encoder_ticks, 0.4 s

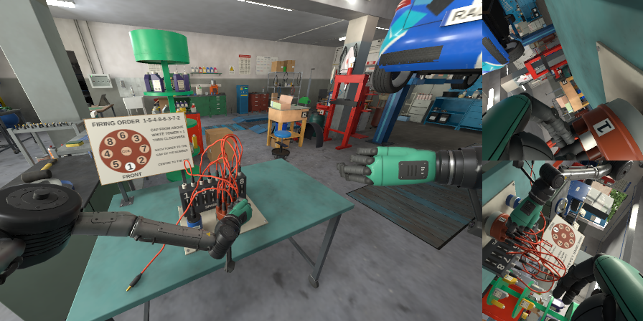R joints 41 106 -34 123 -17 28 35, 484 -275 1185, 93 15 -33, -18 98 -5, 24, tips 15 27 124, 23 66 126, 6 67 125, -10 40 66, -21 39 60. L joints 91 24 -119 98 -7 -59 35, 610 28 945, 87 40 -29, -41 91 4, 9, tips 15 -34 124, 23 -57 125, 10 -59 125, -10 -43 56, -22 -42 50. Torso joints 295. Base. Head 0 22. Camera 127 -1 1381, 90 0 -44, 0 -100 0
2513,3256,1663,3443,1858,2369,2441,24,15,27,124,23,66,126,6,67,125,-10,40,66,-21,39,60,3087,2318,689,3158,1963,1375,2447,9,15,-34,124,23,-57,125,10,-59,125,-10,-43,56,-22,-42,50,295,0,0,2048,2047,2298

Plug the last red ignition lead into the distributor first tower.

2512,3255,1663,3443,1858,2369,2441,24,15,27,124,23,66,126,6,67,125,-10,40,65,-21,39,60,3087,2318,690,3157,1962,1374,2447,19,15,-28,124,23,-63,125,11,-65,124,-10,-41,58,-21,-42,50,295,0,0,2048,2047,2298
